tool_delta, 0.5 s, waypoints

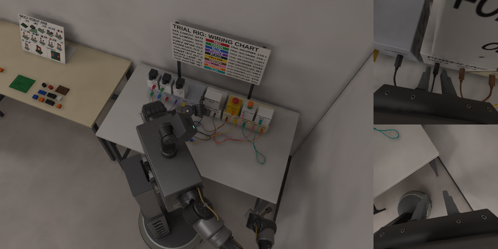R 361 1663 328, 25 93 28, 75 0 -67, 36. L 104 1795 1075, 19 86 47, 93 0 -37, 25. Base. Camera 1874, -1 88 48, 100 1 0

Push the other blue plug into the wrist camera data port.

R499500499 L473499432480516530503 B500500500
